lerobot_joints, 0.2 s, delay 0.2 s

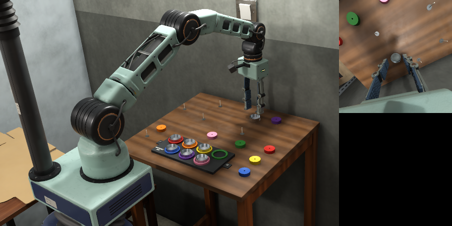R joints 7 59 2 56 -2 66 10, 681 -63 59, -1 0 -100, 25 97 0, 50. Torso joints 341. Base. Camera -661 -924 882, 64 61 -46, 65 -76 -11
{"j1.pos": 6.6, "j2.pos": 58.7, "j3.pos": 2.3, "j4.pos": 56.1, "j5.pos": -2.0, "j6.pos": 66.0, "j7.pos": 10.0, "grip.pos": 36, "t1.pos": 341.5, "forward.pos": 0.0, "left.pos": 0.0, "turn_left.pos": 0.0}

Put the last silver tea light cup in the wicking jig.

{"j1.pos": 6.6, "j2.pos": 58.8, "j3.pos": 2.3, "j4.pos": 56.0, "j5.pos": -2.0, "j6.pos": 65.5, "j7.pos": 10.2, "grip.pos": 36, "t1.pos": 341.5, "forward.pos": 0.0, "left.pos": 0.0, "turn_left.pos": 0.0}
